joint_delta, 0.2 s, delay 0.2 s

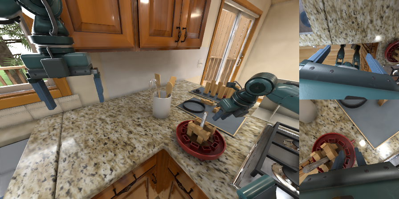R joints 113 101 -95 121 86 -87 27, 367 -460 136, 37 -3 -93, -12 -99 -2, 33. L joints 136 25 -105 90 -49 97 -118, 408 85 301, 0 0 -100, 0 -100 0, 110. Torso joints 396. Base. Camera 116 -29 436, 83 -28 -48, -31 -95 0

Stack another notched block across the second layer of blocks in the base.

R436358489251391513740511 L500500500499500500500500 B500500500
